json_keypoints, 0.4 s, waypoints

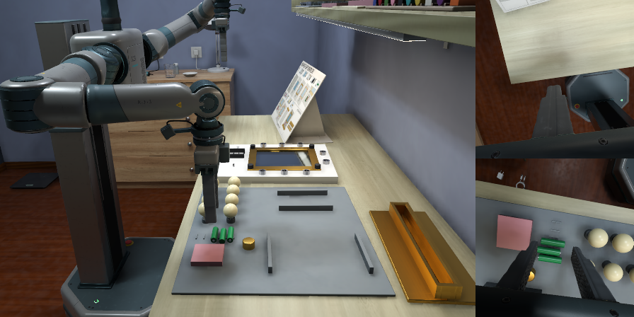R 444 -602 76, 0 1 -100, -3 100 1, 57. L 402 338 302, 0 0 -100, 0 -100 0, 0. Base. Camera 557 -1406 512, -6 93 -36, 100 5 -3
{"right": {"points": [443.9, -602.9, 196.4, 444.7, -640.5, 76.2, 442.4, -563.9, 76.7]}, "left": {"points": [402.1, 338.2, 421.7, 402.5, 327.9, 301.7, 402.4, 347.9, 301.6]}, "base": [0.0, 0.0, 0.000]}

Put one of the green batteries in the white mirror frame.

{"right": {"points": [442.0, -605.0, 141.9, 442.6, -643.1, 21.8, 442.1, -566.4, 22.0]}, "left": {"points": [402.1, 338.3, 421.7, 402.4, 327.9, 301.7, 402.4, 348.1, 301.6]}, "base": [0.0, -0.1, 0.000]}
